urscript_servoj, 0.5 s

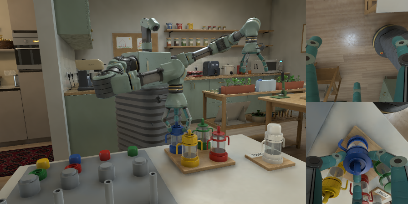R joints 72 48 -70 110 -143 124 124, 470 -246 118, 1 0 -100, 32 95 0, 48, tips 0 -32 145, 29 16 145, -27 16 145. L joints 118 47 -101 81 -119 129 -103, 526 340 336, 0 0 -100, 0 -100 0, 142, tips 0 82 147, 71 -41 147, -71 -41 147. Torso joints 319. Base. Camera 1006 -870 373, -72 67 -17, 68 73 -4
servoj([1.2591, 0.8298, -1.2175, 1.9210, -2.5036, 2.1706, 2.1694]) # right
rq_move(169) # right
set_thumb([0.000, -0.032, 0.145]) # right
set_index([0.029, 0.016, 0.145]) # right
set_middle([-0.027, 0.016, 0.145]) # right
servoj([2.0613, 0.8235, -1.7632, 1.4086, -2.0759, 2.2441, -1.7890]) # left
rq_move(0) # left
set_thumb([0.000, 0.082, 0.147]) # left
set_index([0.071, -0.041, 0.147]) # left
set_middle([-0.071, -0.041, 0.147]) # left
set_torso([0.319])
set_base([0.000, 0.000, 0.0000])

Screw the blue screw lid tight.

servoj([1.2546, 0.8293, -1.2175, 1.9210, -2.5061, 2.1662, 2.1714]) # right
rq_move(161) # right
set_thumb([0.000, -0.035, 0.145]) # right
set_index([0.031, 0.017, 0.145]) # right
set_middle([-0.029, 0.017, 0.145]) # right
set_base([0.000, 0.000, 0.0002])
